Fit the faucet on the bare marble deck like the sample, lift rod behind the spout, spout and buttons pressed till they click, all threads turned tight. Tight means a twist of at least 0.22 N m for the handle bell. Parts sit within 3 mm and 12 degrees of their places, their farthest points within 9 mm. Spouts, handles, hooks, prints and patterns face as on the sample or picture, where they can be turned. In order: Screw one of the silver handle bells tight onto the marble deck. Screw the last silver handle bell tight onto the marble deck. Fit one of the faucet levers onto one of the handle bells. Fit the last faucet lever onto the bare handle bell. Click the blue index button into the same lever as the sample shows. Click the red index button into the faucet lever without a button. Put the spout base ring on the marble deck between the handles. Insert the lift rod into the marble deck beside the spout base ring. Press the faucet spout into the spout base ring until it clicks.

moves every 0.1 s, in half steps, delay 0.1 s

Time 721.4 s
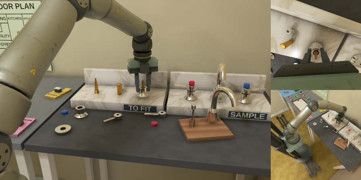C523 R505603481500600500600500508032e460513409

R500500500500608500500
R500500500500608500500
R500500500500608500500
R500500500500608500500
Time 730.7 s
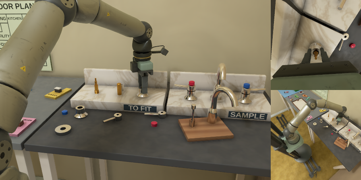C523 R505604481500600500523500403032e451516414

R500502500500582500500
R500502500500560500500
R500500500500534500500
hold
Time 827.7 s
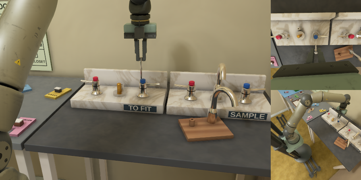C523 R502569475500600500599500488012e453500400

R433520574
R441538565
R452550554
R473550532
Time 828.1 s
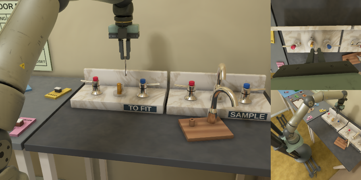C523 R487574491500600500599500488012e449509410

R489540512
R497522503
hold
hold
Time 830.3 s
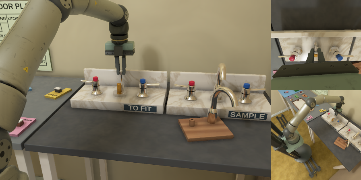C523 R484590495500600500599500488012e448514414

hold
R500502500500500500514
hold
R500502500
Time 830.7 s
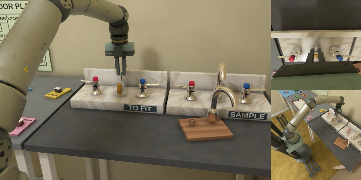C523 R484591495500600500599500488026e448514414

hold
hold
hold
R500482500
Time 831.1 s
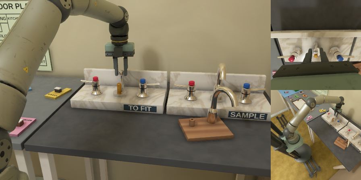C523 R484591495500600500599500488026e448515414

R506462497500498500500
R529452478500492500500
R553454459500488500500
R569458447500486500500
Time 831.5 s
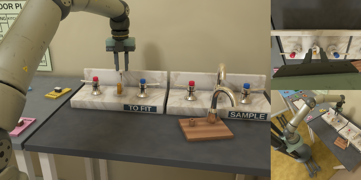C523 R486585494500600500600500491026e449512412

R576466443500484500504
R579472440500484500500
R580476439500484500500
R580478439500484500500
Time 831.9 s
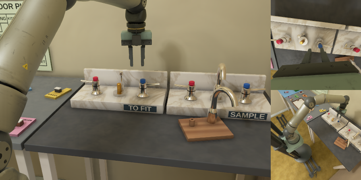C523 R502577482500600500600500502030e456505405

R580482439499484499500
R579482440499484499500
R579484440500484500500
R583486438500484500500e536500479
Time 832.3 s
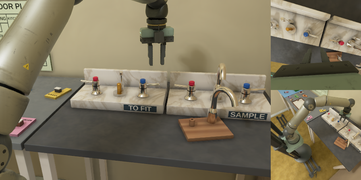C523 R520572468500600500599500515030e464502398

R583488438500484500500
R582492440500484500500
R582492437500486500500
R580496439500486500500
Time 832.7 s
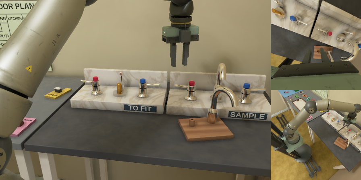C523 R538570455500600500596500527030e473502393

R579500440500484500500
R578506441499484499500
R569514447499486499500
R547522465500490500500
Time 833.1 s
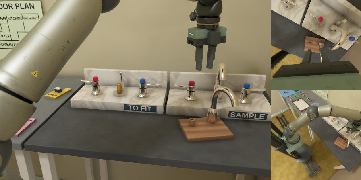C523 R556570442500600500592500538030e483506388

R524526481
R508516494500498500500
hold
hold
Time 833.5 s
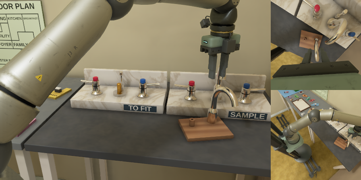C523 R563574437499600500590500543030e488509387

hold
R500512500501500499500
R500526500503500500500
R500538500
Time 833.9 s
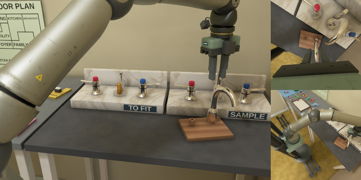C523 R563576437500600501590500543030e488509387

R500546500501500501500
R500552500504500501500
R500550500504500501500
R500538500
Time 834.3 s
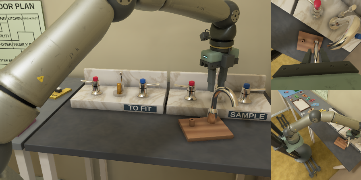C523 R563586437499600503590500543030e489510387

R500526500501500501500
R500514500
hold
R500500500
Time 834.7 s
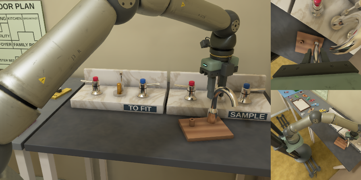C523 R563591437498600504590500543030e490511387

R500498500500500500470
hold
R500500500
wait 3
R500484503499500499500
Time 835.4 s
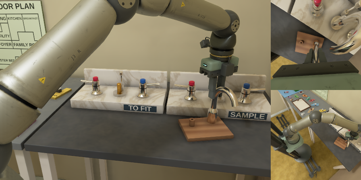C523 R563591437498600504590500543019e490511387

R499468504497500497500
R497456503494500497500
R496452504494500497500
R488450510497504497500
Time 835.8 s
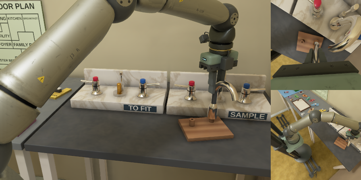C523 R563587437499600502590500543019e489510387

R472450518499508499500
R448454531500514500500
R428458544500518500500e448468517
R414462550499518501500
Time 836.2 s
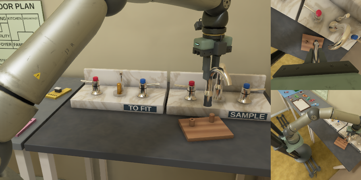C523 R556575441500600501593499537019e483506388

R412468552499518501500
R415472552500520500500
R412474555500520500500
R409478555500518500500
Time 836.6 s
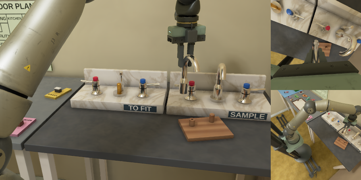C523 R537568452500600500597500523019e471500391

R411482553500518500500
R411484553500518500500
R409486555500518500500
R409488555500520500500
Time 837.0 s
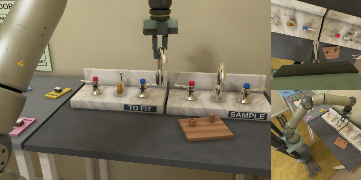C523 R518564464500600500600500509019e461497394

R409492555499520501500
R411498553499518501500
R411506553500518500500
R415516552500518500500
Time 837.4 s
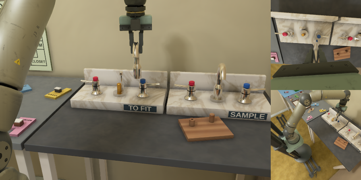C523 R500563474500600500600500496019e452497398

R426528546500516500500
R454534528500512500500e474514522
R479532510500508500500
R494520503
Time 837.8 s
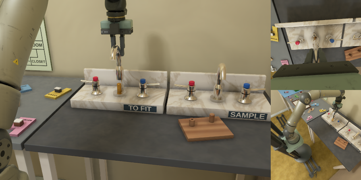C523 R482568485501600500598499482019e445500403

hold
hold
hold
R501502499
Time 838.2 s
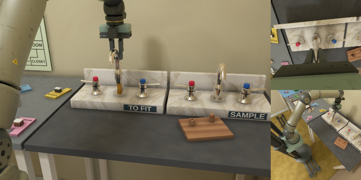C523 R481571486501600500598499481019e444501404

R501508499
R501514499
R500518500
R500522500
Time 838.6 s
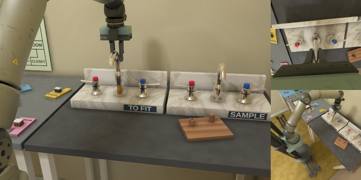C523 R481573485501600500598500481019e444501404

R500526500
R499524499
R500524497
R500518500
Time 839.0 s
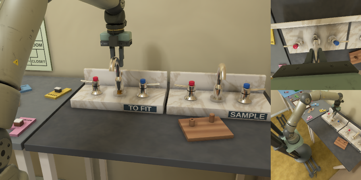C523 R481579485501600500598499481019e444502405

R500512500499500501500
R500514500
R501516499
R500524500
